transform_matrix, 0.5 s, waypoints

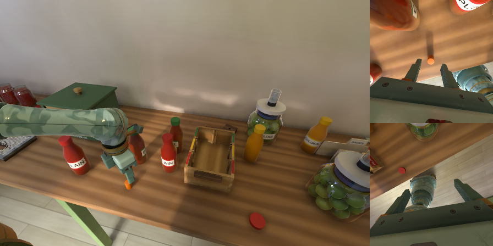R 425 -234 278, 0 0 -100, 0 -100 0, 110. L 358 364 72, 0 0 -100, -30 -96 0, 49. Base. Head 29 37. Camera 168 42 525, 70 38 -60, 48 -88 0
right matrix: 1.000 0.000 -0.002 0.425 0.000 -1.000 0.000 -0.234 -0.002 0.000 -1.000 0.278; gripper: 0.110
left matrix: 0.955 -0.295 0.000 0.358 -0.295 -0.955 -0.002 0.364 0.000 0.002 -1.000 0.072; gripper: 0.049
base: 0.000 0.000 0.000
head: 0.500 0.649

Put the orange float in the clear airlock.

right matrix: 1.000 0.000 -0.001 0.425 0.000 -1.000 0.000 -0.234 -0.001 0.000 -1.000 0.278
left matrix: 0.955 -0.295 -0.001 0.351 -0.295 -0.955 -0.002 0.365 0.000 0.002 -1.000 0.038
